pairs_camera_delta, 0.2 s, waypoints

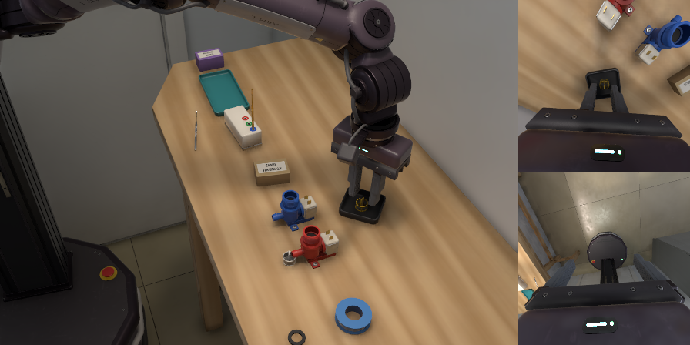R -497 -32 678, 2 73 68, -97 17 -16, 110. L 171 32 947, 2 74 67, -79 -40 46, 26. Camera 709, -2 -73 -68

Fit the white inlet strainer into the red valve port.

R: position x=+0 y=+0 z=+0 rotation rx=+0.0 ry=+0.1 rz=-0.1 | L: position x=-3 y=-18 z=-21 rotation rx=+0.2 ry=+5.2 rz=+4.9
